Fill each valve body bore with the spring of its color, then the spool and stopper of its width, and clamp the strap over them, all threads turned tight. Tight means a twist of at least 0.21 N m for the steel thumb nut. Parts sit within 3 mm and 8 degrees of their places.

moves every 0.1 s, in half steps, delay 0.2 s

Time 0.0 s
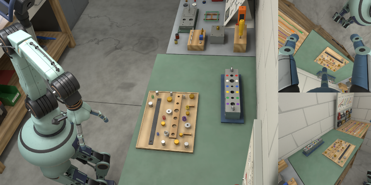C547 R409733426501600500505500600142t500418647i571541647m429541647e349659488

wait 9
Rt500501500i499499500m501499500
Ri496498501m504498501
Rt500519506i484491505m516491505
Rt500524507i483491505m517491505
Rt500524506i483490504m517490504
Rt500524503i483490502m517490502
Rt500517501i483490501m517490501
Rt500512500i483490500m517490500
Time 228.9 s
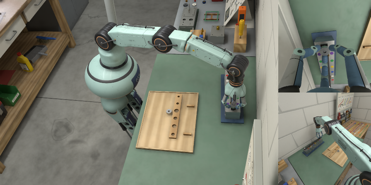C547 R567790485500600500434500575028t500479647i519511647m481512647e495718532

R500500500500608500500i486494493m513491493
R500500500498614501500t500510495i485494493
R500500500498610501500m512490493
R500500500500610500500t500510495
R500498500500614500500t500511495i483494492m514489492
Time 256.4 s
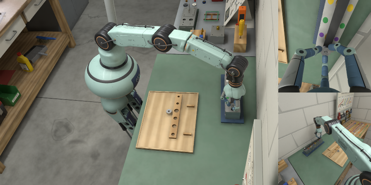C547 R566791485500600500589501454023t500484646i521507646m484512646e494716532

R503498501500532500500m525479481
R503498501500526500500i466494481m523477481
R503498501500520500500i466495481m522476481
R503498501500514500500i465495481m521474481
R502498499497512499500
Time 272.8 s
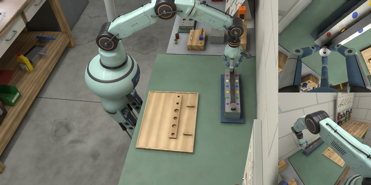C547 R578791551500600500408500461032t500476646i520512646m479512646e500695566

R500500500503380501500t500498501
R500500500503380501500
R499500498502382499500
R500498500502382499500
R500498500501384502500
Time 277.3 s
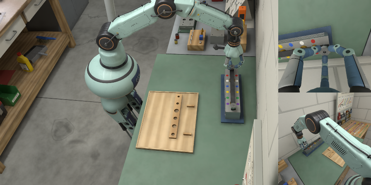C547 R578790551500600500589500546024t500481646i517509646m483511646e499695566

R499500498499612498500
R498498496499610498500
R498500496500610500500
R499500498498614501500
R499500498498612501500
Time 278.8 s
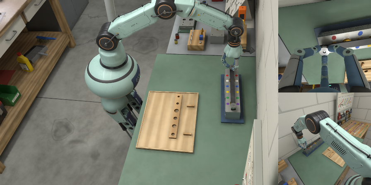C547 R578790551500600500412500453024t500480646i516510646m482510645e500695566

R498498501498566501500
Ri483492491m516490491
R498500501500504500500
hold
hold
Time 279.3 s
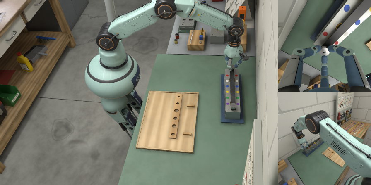C547 R578790551500600500400500502024t500480646i516510646m482510645e500695566

R500498500500498500500t500510496i487493494m512492494
R498498501500494500500t500504498i496498498m504497498
R498500501500482500500t500499500i501500500m499500500
R500500500500462500500t500497500i502502500m497502500
R500500500501428502500t500497500i503502500
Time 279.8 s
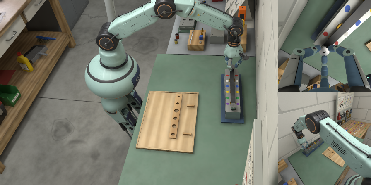C547 R578790551500600500400500496026t500479646i517510646m481510646e499695566

R500500500501398502500
R500500500500386500500
R500500500502382499500t500499500i502501500
R500500500503380501500t500498500i503501500m499501500
R500500500501382502500m499501501
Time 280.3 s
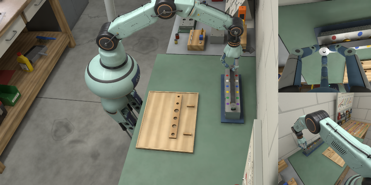C547 R578790551500600500441500419033t500476646i520512646m478512646e499695566

R500500500500380500500m499501501
R500500500500380500500
R500500500501382502500
R500500500501382502500
R500500500503382501500i501500501
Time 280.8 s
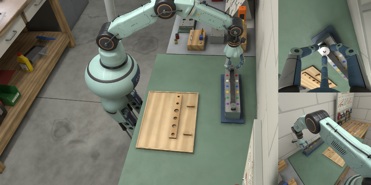C547 R578790551500600499547500412036t500474646i522513646m477513647e500695566

R500500500503382501500
R500500500501380502500
R500500500500380500500
R500500500500384500500
R500500500501384502500
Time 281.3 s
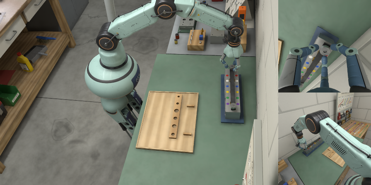C547 R578790551500600500600500503037t500474646i523513647m477513647e499695566

R500500500501380502500
R500500500503382501500
R500500500502382499500
R500500500500382500500
R500500500500380500500
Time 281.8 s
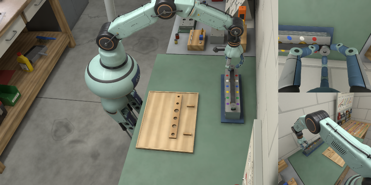C547 R578790551500600500543500590037t500474646i523513647m477513647e499695566

R500500500501382502500
R500500500501382502500
R500500500500380500500
R500500500502380499500
R500500500501392502500
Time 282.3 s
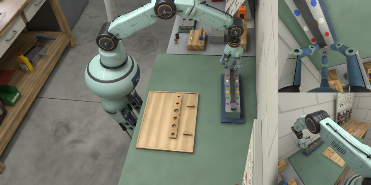C547 R578790551500600500437500578037t500474646i523513647m477513647e499695566

R500500500500432500500
R500500500500474500500
hold
hold
Rt500504501i495497500m504498500
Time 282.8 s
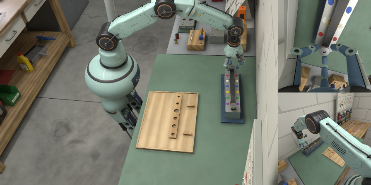C547 R578790551500600500407500536037t500474646i523513647m477513647e500695566

R500500500500502500500
R500500500500508500500t500505500i495497499m505498500
R500500500500520500500t500502499m502499499
R500500500500556500500t500506497i492496496m508495496
R500500500499592498500t500507497i491495496m509494496
R500500500499608498500t500508497i490495496m510493496
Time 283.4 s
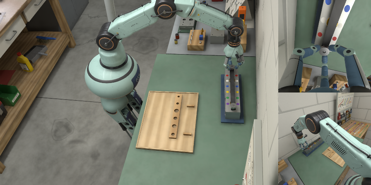C547 R578790551500600500412500547028t500478647i518510646m481512647e500695566

R500500500499612498500t500509497i489494495m511492495
R500500500500612500500t500510496i487493493m512491493
R500500500498610501500t500511495i485492492m514490492
R501500497498612501500t500513494i483491491m516489491
R499500498500610500500m516488491
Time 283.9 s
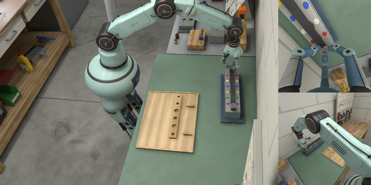C547 R578790551500600500494500600024t500480646i517509646m483511646e500695566

R499500498499612498500i482491490
R499500498499612498500m516487490
R499500498500612500500
R501500497500612500500
R499500498498612501500
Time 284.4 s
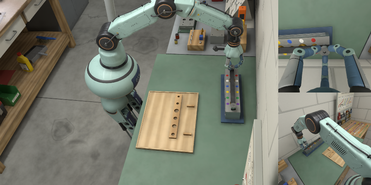C547 R578790551500600500583500556024t500480646i517509646m483511646e499695566

R499498498498612501500
R499500498499614498500
R498500496499612498500
R498498496500614500500
R499500498498610501500
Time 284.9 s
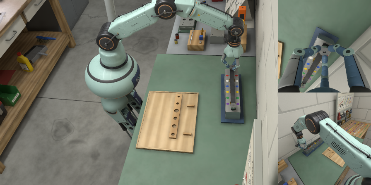C547 R578791551500600500590500456024t500480646i517509646m483511646e500695566

R497500499497610499500
R497498499499612498500
R497500499500614500500
R497500499500614500500
R497500499498612501500i482492490m515488491
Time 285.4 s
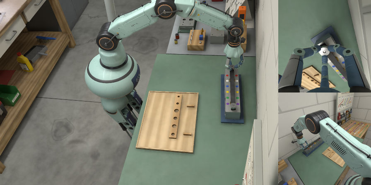C547 R578791551500600500508500400024t500480646i517509645m483510646e500695566

R497500499498614501500
R497500499497614499500
R498498501499610498500
R498500501500612500500
R500500500500604500500
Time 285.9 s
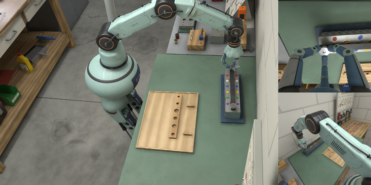C547 R578791551500600500417500444024t500480646i516509645m483510646e499695566

R500498500498566501500
hold
R500500500t500511495i486494493m513490493
Rt500509496i489495495m510491494
Rt500507497i491496496m508493496
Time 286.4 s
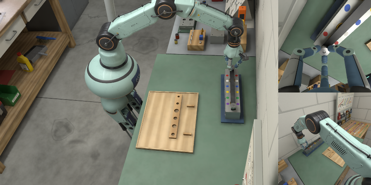C547 R578791551500600500400500501024t500480646i516509645m482510646e500695566

Rt500503499i497499499m503498499
R500500500500496500500t500499500i501500500m500501500
R500500500500482500500t500497500i503501500m498501500
R500500500500462500500t500497500i503502500m497501500
R500500500500428500500
R500500500500398500500m499501500
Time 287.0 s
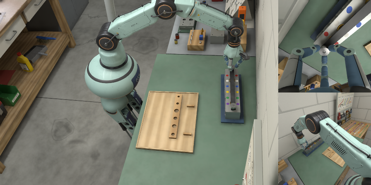C547 R578791551500600500401500486030t500476646i519511646m480511646e500695566

R500500500503384501500t500499500i502501500m499501500
R500500500503384501500t500498500m499501500
R500500500501384502500i502501501m499501500
R500500500500380500500m499501500
R500500500502380499500
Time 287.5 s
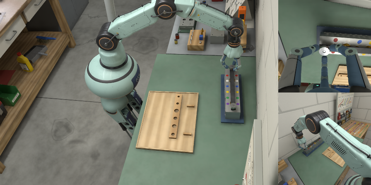C547 R578790551500600500460500408035t500474646i521512646m478512646e500695566

R500500500503382501500
R500500500501382502500
R500500500500380500500i501500500
R500500500500382500500
R500500500501380502500
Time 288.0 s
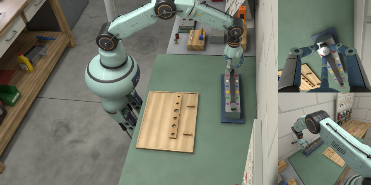C547 R578791551500600500565500424037t500474646i522513647m477513646e500695566

R500500500501380502500
R500500500501384502500
R500500500501384502500
R500500500503382501500
R500500500502382499500
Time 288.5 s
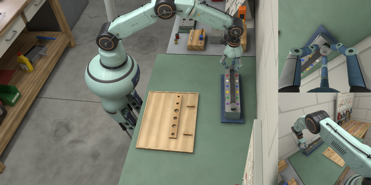C547 R578791551500600500597501524037t500474646i523513647m477513646e500695566

R500500500500380500500
R500500500501382502500
R500500500501382502500
R500500500500380500500
R500500500502380499500
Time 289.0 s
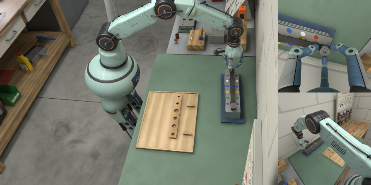C547 R578791551500600500522500597037t500474646i523513647m477513646e500695566

R500500500501382502500
R500500500501382502500
R500500500502382499500
R500500500502388499500
R500500500500430500500
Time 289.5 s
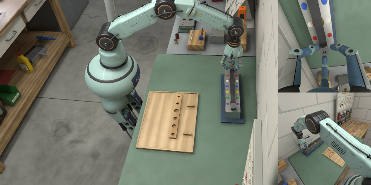C547 R578791551500600500422500563037t500474646i523513647m477513646e500695566

R500500500500476500500
hold
hold
Rt500504500i495498500m504498500
R500500500500502500500
R500500500500508500500t500504500i495498500m504498500
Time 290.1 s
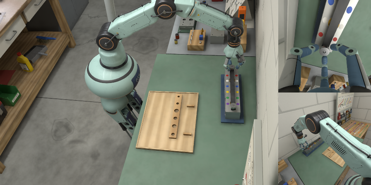C547 R578790551500600500407500536037t500474646i523513647m477513646e500695566

R500500500500520500500t500504500i496498500m504498500
R500500500500556500500t500502499i496497498m504497498
R500502500498592501500t500506497i491494495m509494495
R500502500498610501500t500509496i487493493m513492493
R500500500499612498500t500511495i485493492m514491492
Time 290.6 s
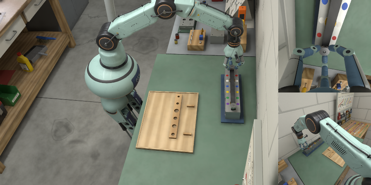C547 R578790551500600500422500562026t500479646i518509646m481511647e500695566

R500500500499612498500t500512495i484493492m515490492
R499500498500612500500i483492491m516489491
R500500500500612500500t500512495i483492491
R500498500498612501500m516488491
R499498498498612501500
